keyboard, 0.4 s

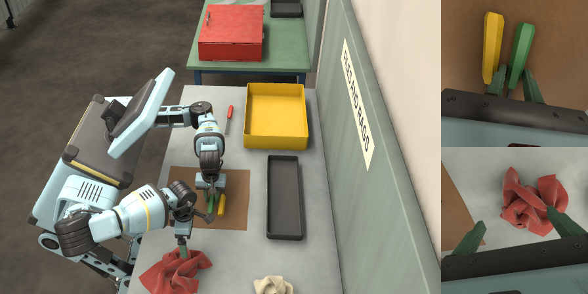R -138 1148 874, 0 100 0, -9 0 -100, 110. L -66 1261 1150, 0 100 0, -100 0 9, 30. Base. Camera 1276, -2 65 76, 100 3 0

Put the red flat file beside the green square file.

L> r26 w1
